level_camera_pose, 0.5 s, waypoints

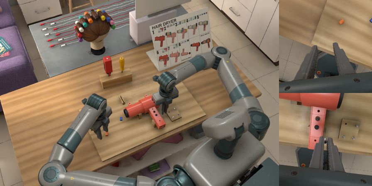R 132 1371 891, 0 100 0, 90 0 44, 8. L -178 1322 729, 0 100 0, 54 0 84, 38. Base. Camera 1502, 0 80 59, 100 0 0
R533843473500600500590500544008 L455830432500600500554500584038 B500500500

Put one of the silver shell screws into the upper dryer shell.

R528847465500600500590500544000
